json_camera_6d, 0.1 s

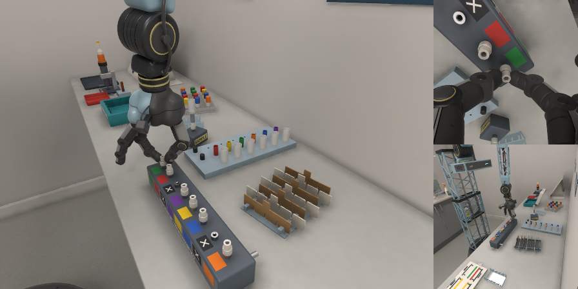R -129 25 647, -3 80 60, -99 -12 12, 5, tips 0 -15 175, 30 95 176, 0 13 177, -30 106 172. Base. Camera 434, -2 -87 -50
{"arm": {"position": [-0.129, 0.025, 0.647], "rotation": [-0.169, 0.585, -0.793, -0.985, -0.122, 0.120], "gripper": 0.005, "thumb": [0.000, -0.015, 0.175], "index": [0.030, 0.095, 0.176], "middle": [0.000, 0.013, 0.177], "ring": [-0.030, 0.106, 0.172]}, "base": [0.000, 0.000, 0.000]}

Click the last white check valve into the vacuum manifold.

{"arm": {"position": [-0.130, 0.036, 0.653], "rotation": [-0.169, 0.585, -0.793, -0.985, -0.123, 0.120], "gripper": 0.000, "thumb": [0.000, 0.002, 0.167], "index": [0.030, 0.094, 0.176], "middle": [0.000, -0.014, 0.163], "ring": [-0.030, 0.108, 0.171]}, "base": [0.000, 0.000, 0.000]}
